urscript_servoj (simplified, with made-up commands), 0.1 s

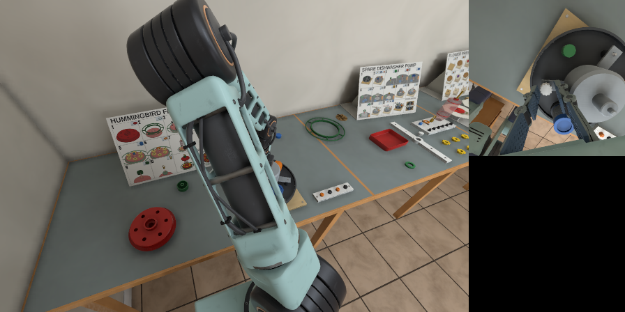R joints -29 35 -53 125 45 41 76, 405 -101 116, 0 0 -100, 76 -65 0, 33. Torso joints 439. Base. Camera -3 110 728, 67 -22 -71, -31 -95 0
servoj([-0.5126, 0.6189, -0.9175, 2.1814, 0.7811, 0.7089, 1.3320])
rq_move(193)
set_torso([0.439])
set_base([0.000, 0.000, 0.0000])

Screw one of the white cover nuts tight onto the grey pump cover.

servoj([-0.4248, 0.5616, -0.8027, 2.1816, 0.6759, 0.6582, 0.9496])
